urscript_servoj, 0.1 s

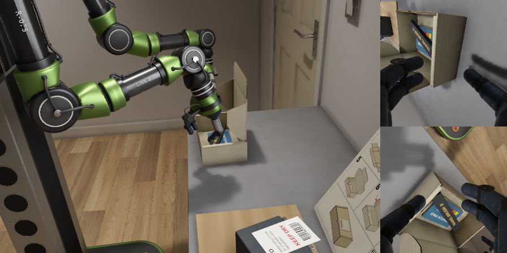R joints -26 -5 103 -17 -82 -109, 420 -35 911, -13 32 -94, -73 61 31, 44, tips 0 -31 145, 12 30 147, -12 30 147. L joints 24 11 74 11 -89 -115, 487 268 878, 0 -79 -62, 0 62 -79, 50, tips 0 34 146, 12 -33 147, -12 -33 147. Torso joints 763. Base. Camera 351 -941 1423, 4 88 -47, 99 -9 -9
servoj([-0.4621, -0.0801, 1.8021, -0.3027, -1.4381, -1.9096]) # right
rq_move(166) # right
set_thumb([0.000, -0.031, 0.145]) # right
set_index([0.012, 0.030, 0.147]) # right
set_middle([-0.012, 0.030, 0.147]) # right
servoj([0.4158, 0.1856, 1.2851, 0.1918, -1.5552, -2.0013]) # left
rq_move(154) # left
set_thumb([0.000, 0.034, 0.146]) # left
set_index([0.012, -0.033, 0.147]) # left
set_middle([-0.012, -0.033, 0.147]) # left
set_torso([0.763])
set_base([0.000, 0.000, 0.0000])

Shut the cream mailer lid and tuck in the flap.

servoj([-0.2445, -0.0351, 1.8244, -0.1055, -1.5322, -1.9917]) # right
rq_move(165) # right
set_index([0.012, 0.030, 0.146]) # right
set_middle([-0.012, 0.030, 0.146]) # right
servoj([0.4132, 0.1892, 1.2778, 0.1912, -1.5514, -1.9994]) # left
